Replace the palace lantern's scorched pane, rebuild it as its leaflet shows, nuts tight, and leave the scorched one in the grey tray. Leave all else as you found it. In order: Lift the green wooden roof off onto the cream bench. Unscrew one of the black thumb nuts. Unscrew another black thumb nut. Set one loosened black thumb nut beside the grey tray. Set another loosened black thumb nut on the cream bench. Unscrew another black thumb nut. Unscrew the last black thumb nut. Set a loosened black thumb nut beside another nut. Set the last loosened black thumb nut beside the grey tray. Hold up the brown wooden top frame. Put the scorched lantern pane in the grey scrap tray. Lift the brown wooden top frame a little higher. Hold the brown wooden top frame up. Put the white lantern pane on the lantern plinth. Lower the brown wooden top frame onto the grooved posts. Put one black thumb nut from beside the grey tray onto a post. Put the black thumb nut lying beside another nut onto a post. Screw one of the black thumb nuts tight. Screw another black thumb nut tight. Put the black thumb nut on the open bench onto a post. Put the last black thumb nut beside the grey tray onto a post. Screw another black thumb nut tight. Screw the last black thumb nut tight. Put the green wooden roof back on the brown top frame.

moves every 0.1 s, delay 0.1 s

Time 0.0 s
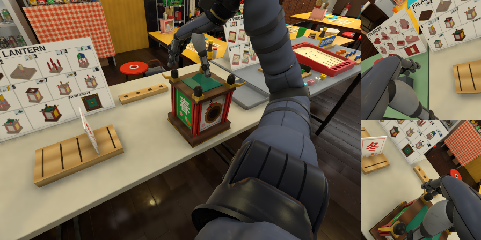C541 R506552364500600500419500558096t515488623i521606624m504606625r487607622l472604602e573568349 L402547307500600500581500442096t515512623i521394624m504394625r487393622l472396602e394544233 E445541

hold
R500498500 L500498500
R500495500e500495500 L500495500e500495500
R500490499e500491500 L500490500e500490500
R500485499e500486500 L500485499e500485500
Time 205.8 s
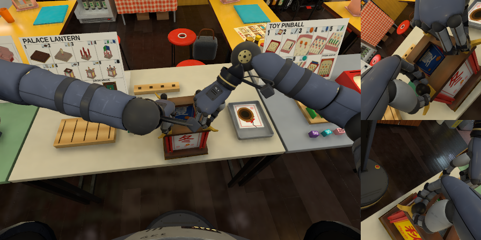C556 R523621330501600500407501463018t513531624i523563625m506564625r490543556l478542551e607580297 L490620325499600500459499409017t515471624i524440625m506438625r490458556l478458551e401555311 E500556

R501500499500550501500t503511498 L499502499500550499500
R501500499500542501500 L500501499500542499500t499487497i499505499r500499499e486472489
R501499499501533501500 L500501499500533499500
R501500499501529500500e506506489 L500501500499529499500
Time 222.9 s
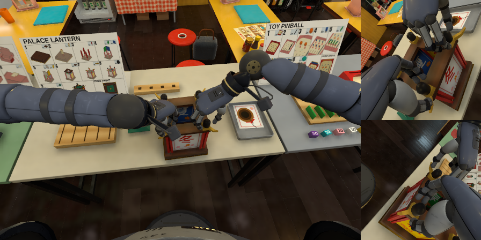C556 R522621329500600500411500455037t515521624i524573625m506573625r490540565l479539559e605574301 L490621325501600500467500406037t515479624i524427626m506427625r490460565l479461559e402570309 E500556

R500500500500445500500t500506500i500497500m500498500r500501499l500500499e459496529 L500500500499446501500t500493499i499505499m500503499r500499499l500500499e556510523
R500499500500460500500t500507500i500492500m500493500r500500501l500501500 L500500499500460501500t500492500i500508500m500508500r500500501l500501500e542494519
R500499499500483499500t500511500i500489500m500489500l500500501 L499500499500483502500t499489500i500510500m500512500e521489510
R500500498500497499500t500509500i500490500m500489500l500500501 L500500499t500495501i500506501m500508501r500500501l500500501
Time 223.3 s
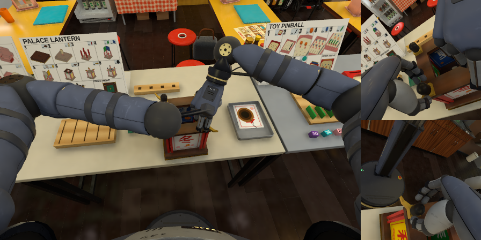C556 R522621329499600500458500409027t515526624i524568625m506568625r490540565l479539559e593573309 L489621325501600501532500405024t515472624i524434625m506432625r490460566l479461559e418571315 E500556

R500500499t500502500i499500500m500501500r500500499l500500499 Lt500498499i500500499m500499499r500500499
Rt501507498i499501499m500501499r500500497l500500497 Lt501494497i499502498m500499498r500500497l501499498
R500501500500501500500t501512496i499499498m499499498l501500497 L500500500500501501500t501490497i499504498m500502498
R500501499500515500500t501511497r500500497 L500500500500515500500t500496499i499503500m500501500r500500497l501500497e487489498
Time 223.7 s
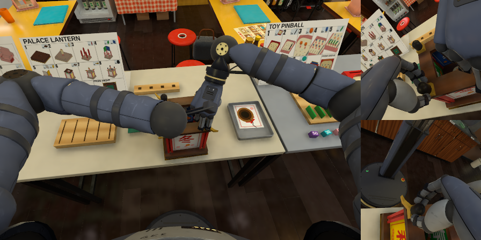C556 R522621329500600500458500409021t515529624i523564625m507565625r490540564l479539558e593573309 L489621325500600500533500405019t515470624i524435625m506435624r490460564l479461558e419571316 E500556

R500500498500537499500t501512497i500494499m500495499r500500497l501501497 L500499500500537500500t500494499i499504500m500502500r500500497l500500498
R500500498500551499500t502510497 L499499499500550500500l500500498e452478482
R500500499500554500500r500500497 L499500498500554500500t500492498i500505499m500503499r500500497l500500498
R500500499500553501500t503511497m500495498r500500497l500500498 L499500499500553499500t500491497i500506498r500500497l501499498e455479475
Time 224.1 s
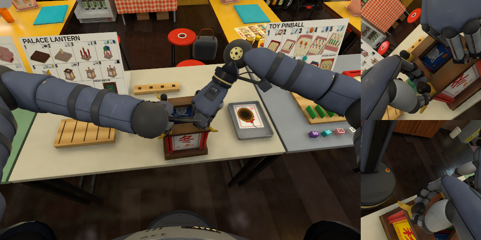C556 R522621329501600500415501447018t514531624i524563625m506565625r491540561l479540555e607574300 L490621325499600499476499403019t516469624i523435626m506435625r491460561l479460556e401562310 E500556

R500500499501550501500l500500498 L499500499500550499500m500504498l500499498
R500500499500546501500r500501497l500500498 L499499500500546499500t500489497i499507498m500505498r500499497l500499498
R500499499500539501500 L500499500500539499500l500500498
R500499500500534501500l500501498 L500499500500534499500l500499498
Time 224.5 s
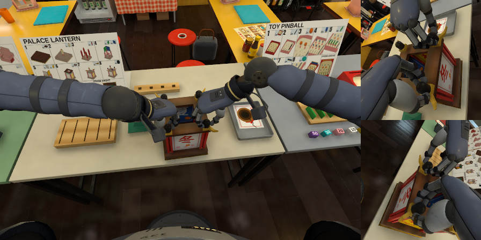C556 R522621329501600500400501509018t515531624i524563625m507564625r491540558l479540553e615573292 L489621325499600500422499438018t515469623i524436625m506436624r491460559l479459553e392555304 E500556

R500500500500532500500r499501499 L500499500500532499500r499499499
R500500499501531500500t502509498i499496499m499496499 L500499500500531500500
R500500499501531500500t502510498i499495499r499501499l500501499 L500499501500530500500
R500500500500531500500t502510497m500495498r500502499 L500499500500531500500t501493499i499505499m500503500r500499499l500500499e504518504
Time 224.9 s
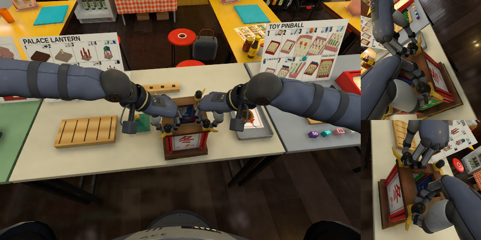C556 R522621329500600500420500560018t515531624i524563625m506565625r490541556l478541551e617575289 L489621325499600500401499488017t515469624i524436625m506436624r490459557l478458552e393549305 E500556

R500500500500535500500t502511497i499493498m500494498 L500499500500535500500t501493498m500503499e508537505
R499500500500543500500 L500500500500543500500r500498499
R499500500500550499500 L500500500500550500500t500492498
R500500500500553499500 L500500499500553500500
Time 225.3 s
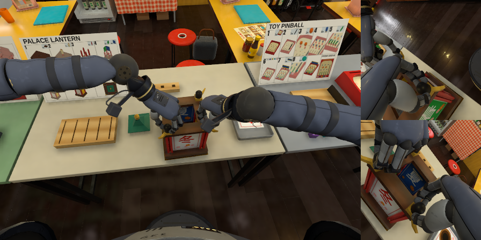C556 R522621329500600500468500595018t515531624i524563625m506564625r490543556l478542550e608584295 L489621325499600500411499546018t516469624i524436625m506436625r490457556l478458551e401561309 E500556

R500499500500546500500t501507498i499496499m500496499 L500500499499546500500t500495499i500503499m500502499
R500499499500526499500t500501500i500499500m500499500 L500499499500526500500t500499500i500501500m500501500r500501500
R500499499500500499500t500499500i500501500m500502500e499497503 L500499499500500500500t500501500i500498500m500499500
R500500499500471499500t500498500i500503500m500503500e528483491 L500500499501471501500t500502500i500497500m500497500e479496488
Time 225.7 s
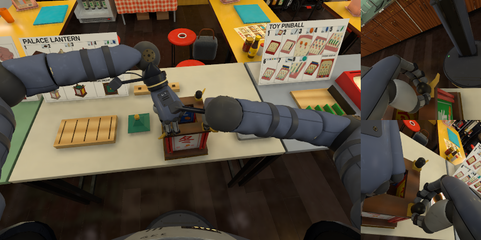C556 R522621329499600500519500598019t515530624i524563625m506564625r490543556l478542550e597589299 L490621325501600500446501584019t516470624i524436626m506436625r490457556l478458551e409563313 E500556

R500500499500452499500t500497500i500504500m500504500 L500500499501453501500t500503500i500496500m500496500
R500500498500447500500t500494500i500507500m500506500r500499501l500499501 L500499499500447500500t500506500i500493500m500493500r500500501l500501501e462489478
R500500499499450501500t500493500i500507500m500506500r500499502l501497503 L500499500500449499500t500507500i500493500r500501502l500501503e469481481
R501499500500457501500r500498506l500499504e524475486 L499500500500457499500r500502506
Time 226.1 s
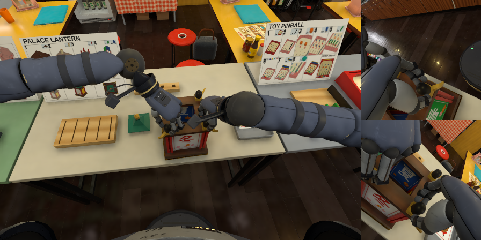C556 R522621329501600500453501588029t515525624i524569625m506570625r490542556l478541551e614579291 L489621325499600500405499531030t515475624i524430626m506430625r490458556l478459551e394558306 E500556

R501499500500462501500r500499504l500499503 L499500500500463499500i500498500m500498501r500501504l501501506
R500500500499465501500l500499506 L500500499500466499500l501500504e490494492
R500500500499465501500t500499500r500498503 L501499499500466500500r500499504l500500502e493508494
R499499501500465501500r500498504 L500500499500465500500l500500502
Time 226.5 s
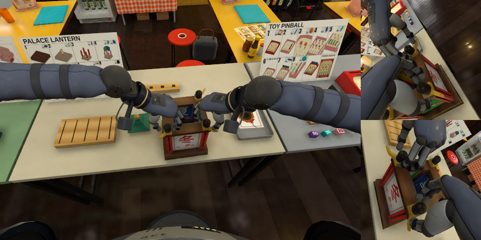C556 R522621329501600500416501554037t515521624i524573625m506573625r490541561l478539555e618573290 L489621325500600500402500481037t515479624i524427625m506427625r490459561l478460556e390554303 E500556

R499499501500465501500 L500500500501464500500
R500500500500460501500r500500502 L500500501501460500500r500500502
R501500501500455501500l501500501 L501500501500455500500l500500501
R500500501500451500500r500501501 L501499501500450500500r500501501e532519520
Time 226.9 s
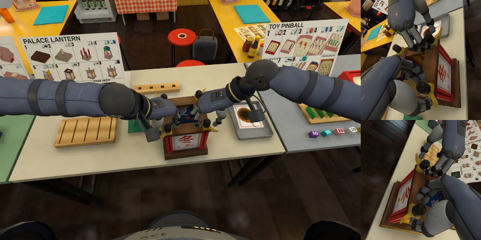C556 R522621329500600500400500492037t515521624i524573625m506573625r490539565l478539559e613572296 L489621325500600500434499425037t515479624i524427625m506427626r490459565l478460558e394564304 E500556

R499500500500448500500i499499500r500501501 L500500501500447500500t500499500i500501500m500502500r500501501l501501501
R499500500500446500500t500502500m500499500e461499530 L500500501500446500500t500497500i500502500e550521523
R500500500500445500500t500507499i499497499m500497499r500501499l500501498 L500501500500446501500t500493499i500504500m500504499r500500499l501500499e557509524
R500500500500460499500t500508500i500492500m500492500r500500501l500501500 L500500499500460502500t500492500i500508500m500508500r499500500l500500501e544493520
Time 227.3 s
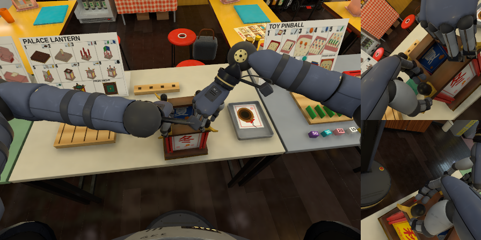C556 R522621329499600500429500430037t515521624i524572625m506573625r490540566l479539560e601572305 L489621325502600499498499400035t515478624i524428625m506428626r490460566l479461559e407571311 E500556

R500500499500483499500t500511500i500489500m500489500r500500501 L500500499500483502500t500497500i500505500m500503500l500500501e522489510
R501500499i500490501m500490501l500500501 L501500499t500497499i500503499m500503499r500500499l500501500
Rt500501500i500502500m500501500r499500500 Lt500492498i499502499m500503498r500500497l500500497
Rt501506498i500502499m500501499r500500497l500500498 Lt501487497i499506499m500507498l501500497
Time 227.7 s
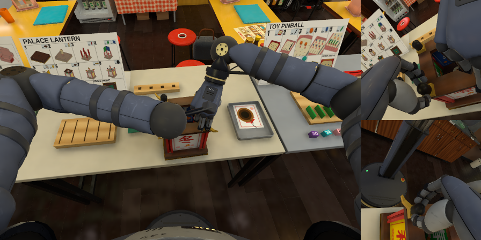C556 R522621329499600500458500409019t515529625i524562626m506563626r490540566l479539560e593571310 L489621325500600500533500406022t515472624i524434625m506434625r490460565l479461559e419569317 E500556

R500501500500501499500t502511496i499500498m500499497 L499500500500501500500i499506499r500500497l501499497
R500501499500515500500t501511497r500500497l501500497 L500500500500515500500r500500497l501499497e487488498
R500500499500537500500t501512497i500495499m500495498r500500497 L500500500500537500500
R500499498500551500500i500495499m500495499r500500497l501501498 L500500499500550500500r500500497l500500498
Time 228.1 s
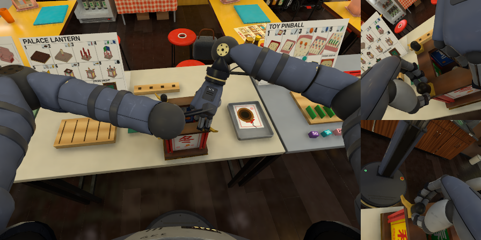C556 R522621329500600500443500418019t515531624i523564624m506565624r490540563l479540557e599572306 L490621325500600500516500401018t516470624i523436625m506437624r490460561l479460555e412564314 E500556

R500499498500554500500r500500497l500500498e540498471 L499500499500554500500t500489497r500499497l500500498e451480477
R500500499500552500500r500500497l500500498 L499500499500553500500
R500499499500550500500t503511497l500500498 L500500498500550499500t499490497r500499498l500499498e467479479
R500499499501546501500r500501497l500501498 L500500499500546499500
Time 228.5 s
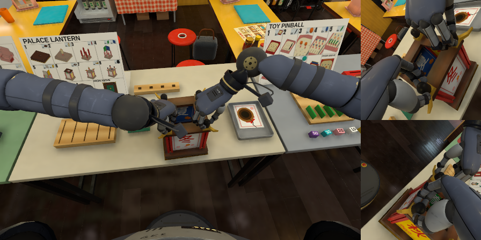C556 R522621329501600499401501483018t514531624i524563624m506564624r490540560l479540555e614570295 L489621325499600499441499419018t516469624i523435625m506436625r490459558l479460553e394555306 E500556

R500499500501538501500 L500500500500538499500r500499498
R500499500500532501500l500501498e509503489 L500500500500532499500
R500499500500531500500 L500500500500530499500r500499499l500499499
R500499499501530500500t503510497r499501499l500501498 L500500500500529500500
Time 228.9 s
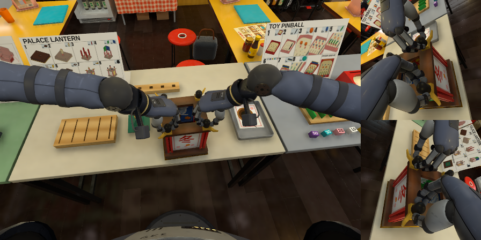C556 R522621329500600499408501538018t514531624i524564625m506564625r491541557l478541552e618571290 L489621325499600500407499464018t516469624i523436625m506436625r490458556l478459552e392546304 E500556

R500500499501529500500 L500500500500529500500e505502504
R500499499500529500500 L500500500500529500500e500523502
R499499500500531500500i499495499r500502499 L500500500500531500500e503534503
R499499500500539500500 L500500500500539500500e512541507
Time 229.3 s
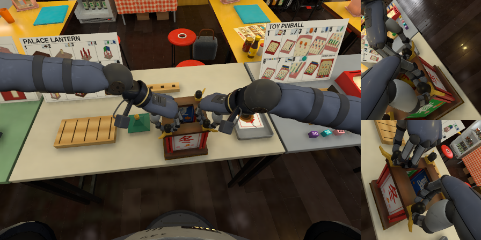C556 R522621329500600500434500575018t515531624i524564625m506565625r490542557l478542551e616575291 L489621325499600500400499508018t516469624i523436625m506436625r490458556l478458551e394554306 E500556

R500499500500547500500 L500500500500547500500
R500500500500552500500 L500500499500552500500
R500499500500551499500 L500500499500552500500
R499499499500533499500 L500499499500533500500
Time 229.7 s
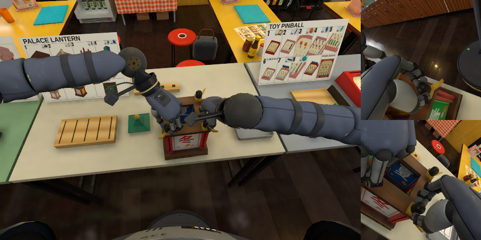C556 R522621329499600500500500600018t515531624i524564625m506564625r490543556l478542551e600586300 L489621325500600500430500572018t516469624i523436625m506436625r490458556l478458551e407564312 E500556

R499499499500512499500 L500499499500512501500
hold
R500499499500500499500
R500499499t501508498i499496499m500496499 Lt499492498i500504499r500499500
